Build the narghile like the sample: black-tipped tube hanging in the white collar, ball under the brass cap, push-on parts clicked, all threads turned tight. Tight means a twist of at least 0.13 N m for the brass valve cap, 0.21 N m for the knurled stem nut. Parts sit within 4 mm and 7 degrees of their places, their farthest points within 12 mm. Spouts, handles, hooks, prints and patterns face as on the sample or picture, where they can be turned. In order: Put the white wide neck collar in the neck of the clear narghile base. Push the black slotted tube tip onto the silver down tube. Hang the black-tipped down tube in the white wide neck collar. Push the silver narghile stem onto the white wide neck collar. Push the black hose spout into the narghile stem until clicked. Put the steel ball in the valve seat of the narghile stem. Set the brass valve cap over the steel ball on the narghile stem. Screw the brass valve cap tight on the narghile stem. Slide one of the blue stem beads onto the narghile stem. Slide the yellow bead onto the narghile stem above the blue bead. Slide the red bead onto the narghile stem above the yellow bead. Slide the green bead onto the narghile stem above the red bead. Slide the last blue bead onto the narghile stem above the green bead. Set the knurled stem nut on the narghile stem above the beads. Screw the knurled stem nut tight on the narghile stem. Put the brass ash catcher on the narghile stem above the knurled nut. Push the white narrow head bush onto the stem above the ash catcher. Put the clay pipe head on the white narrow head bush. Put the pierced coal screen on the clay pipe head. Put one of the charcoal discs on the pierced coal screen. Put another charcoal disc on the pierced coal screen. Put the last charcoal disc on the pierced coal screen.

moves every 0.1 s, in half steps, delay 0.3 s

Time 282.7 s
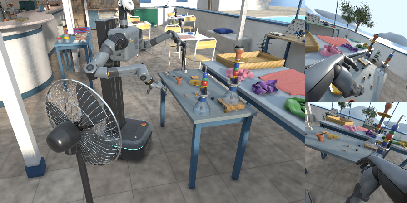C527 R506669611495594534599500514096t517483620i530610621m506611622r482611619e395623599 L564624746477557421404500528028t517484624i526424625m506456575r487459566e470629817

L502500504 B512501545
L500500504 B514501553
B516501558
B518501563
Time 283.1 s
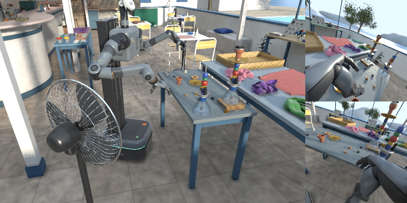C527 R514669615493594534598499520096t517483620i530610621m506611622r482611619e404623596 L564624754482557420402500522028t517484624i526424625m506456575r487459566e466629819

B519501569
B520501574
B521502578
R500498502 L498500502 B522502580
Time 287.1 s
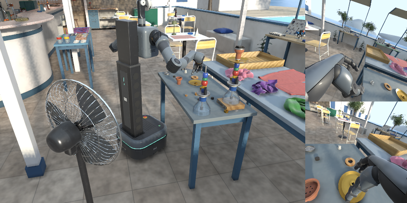C527 R596670726474595520559499581069t517503626i527589625m506589624r487541567e537623629 L507624853555557439425500433028t517484624i526424625m506456575r487459566e398629810

R514504449496538496500t500505501i500496500m500496500
R514504447496536496500t500500499i500499500m500499500
R512504447496536496500t500503500i500499500
R510504446496536494500t500509499i500496499m500496499r500500499
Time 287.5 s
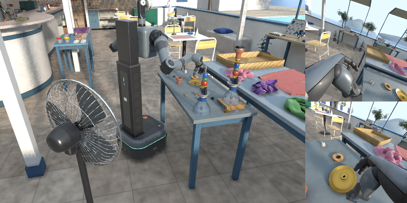C527 R600670715483595525579499561059t517507624i527583625m506582625r487541567e525625626 L507624853555557439425500433028t517484624i526424625m506456575r487459566e398629811

R507504442494536494500t500501500i500500499m500501500r500499500
R507502442494536496500t500502500i500501500m500501500
R507502440494536496500r500500501
R505504438494536496500
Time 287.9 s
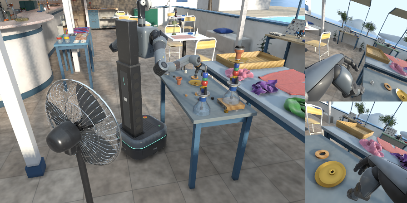C527 R603671705492596525592497540054t517510624i527581625m506581624r487541567e513628627 L507624853555557439425500433028t517484624i526424625m506456575r487459566e398629811

R505506434494538496500
R505504432494538496500
R503504428494536498500
R503506426494536498500
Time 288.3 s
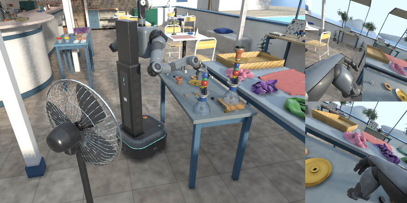C527 R605672690502598522599496510054t517512624i527582625m506582624r487540567e502631630 L507624853555557439425500433028t517484624i526424625m506456575r487459566e398629811

R504506422492536498500
R506506416492536498500
R508506410492536498500
R508508406494536500500
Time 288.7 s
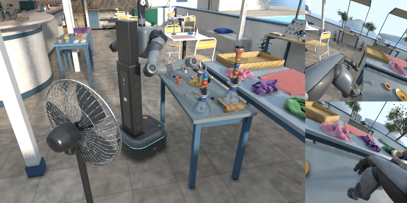C527 R606673673509598517598494482053t517512624i527582625m506582624r487540567e493633635 L507624853555557439425500433028t517484624i526424625m506456575r487459566e398629811

R509508399494536500500e500506506
R513510395494534500500e510502500
R515510395494530502500
R519512395494526502500
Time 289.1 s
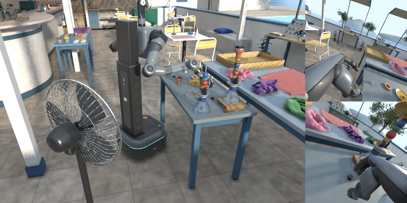C527 R608675652513599509590492456053t517512624i527582625m506582624r487540567e490636639 L507624853555557439425500433028t517484624i526424625m506456575r487459566e398629811

R525514397496522502500
R529514399498518504500
R536514400498516504500e549492478
R542518402500512504500e557490475
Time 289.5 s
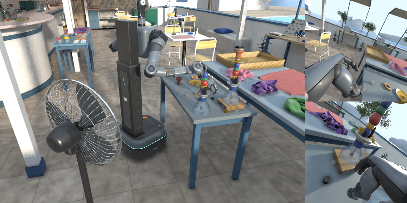C527 R611677629513599503578492438053t517512624i527582625m506582624r487540567e494636638 L507624853555557439425500433028t517484624i526424625m506456575r487459566e398629810

R548522406502508504500e567490479
R552522414502506506500e573488483
R553524430502502506500e574486489
R548524450502500504500e566488495
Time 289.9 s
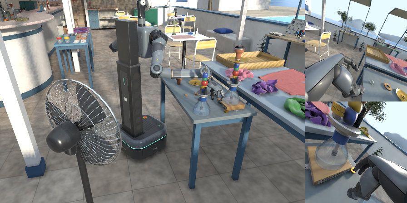C527 R619681607509600502571495430053t517512624i527582625m506582624r487540567e505635634 L507624853555557439425500433028t517484624i526424625m506456575r487459566e398629810

R533520470
R519514487500498502500
R510506498
hold
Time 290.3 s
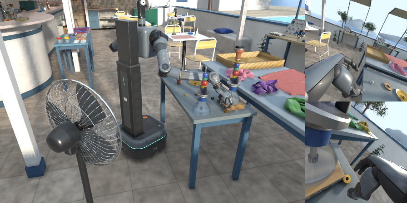C527 R630686593505600505570500428053t517512624i527582625m506582624r487540567e520632631 L507624853555557439425500433028t517484624i526424625m506456575r487459566e398629810

hold
hold
hold
R504516506t500505500i500496500m500496500
R508532510i500495500m500495500
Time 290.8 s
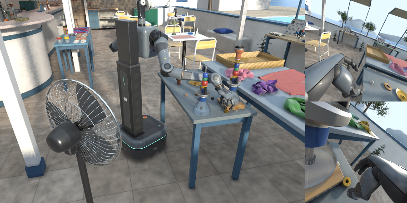C527 R632688592505600505570500429053t517512624i527582625m506582624r487540567e524632631 L507624853555557439426500433028t517484624i526424625m506456575r487459566e398629810

R511538512t500501500i500499500m500500501
R508536510t500505500i500498500m500498500r500500499
R504530506t500501500i500498500m500498500
R500524502t500503500i500498500
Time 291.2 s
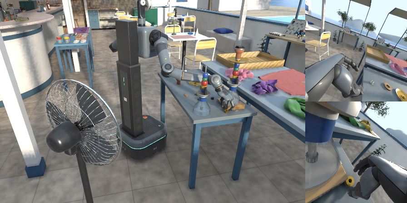C527 R633692593505600505570500429046t517516624i526578625m506578624r487540567e526633633 L507624853555557439425500433028t517484624i526424625m506456575r487459566e398629810

R500512500t501510499i500494500m500494499r500500498
R500504498t500501500i500499500m500499500r500500501
Rt500508499i500496500m500496500r500500499
Rt499497500i500501500m500500501r500500501
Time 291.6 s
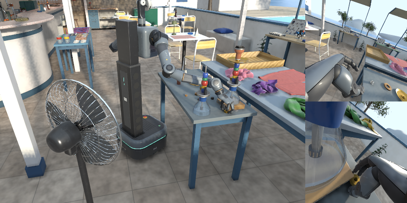C527 R634698594505600505570500429042t517518624i526577625m506577624r487540566e528635635 L507624853555557439425500433028t517484624i526424625m506456575r487459566e398629810

Rt500501500i500497500m500498501
Rt500502501i500495500m500496501
Rm500495500
Rt500504500i500495500m500495500
Rt500505500i500495500m500495500
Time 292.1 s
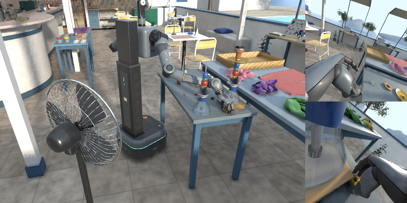C527 R634698594505600504570500429035t517522623i526574625m506574624r487540566e528635635 L507624853555557439425500433028t517484624i526424625m506456575r487459566e398629810

Rt500505500i500495500m500495500
Rt500500499i500500499m500495500
Rt501507498i500497499m500497499
Rt501515496i499493498m500495498r500500497
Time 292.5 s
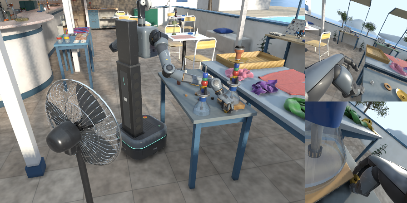C527 R634698594505600504570500429026t517526624i525568625m506569625r487540566e528635635 L507624853555557439425500433028t517484624i526424625m506456575r487459566e398629810

Rt502521494i499490498m500492497
hold
Ri499490497m500491497r500500497
R498500500
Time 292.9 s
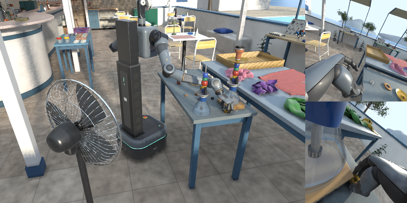C527 R634698594505600504570500429024t517527623i525567624m506568624r487540565e528635635 L507624853555557439425500433028t517484624i526424625m506456575r487459566e398629810

R498486500r500500497
R496466500502500502500
R478446501508498508500r500500497
R456438508515494515500
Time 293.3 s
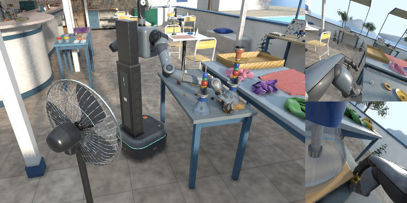C527 R634698594505600505570500429023t516527623i525566624m506568624r487540562e528635635 L507624853555557439425500433028t517484624i526424625m506456575r487459566e398629810

R446446539519492519500
R449458570521490521500r500501498e465480480
R458470590521490521500e475488487
R466474600519490521500e486494495
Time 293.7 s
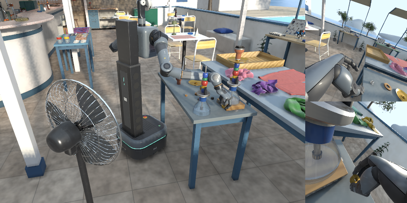C527 R627687596497599512572510431023t516527623i525566624m506568624r487540559e523632631 L507624853555557439425500433028t517484624i526424625m506456575r487459566e398629810

R471476603517488519500r500501499e494498498
R475478603515488519500
R477478605515488519500
R481478607515488517500
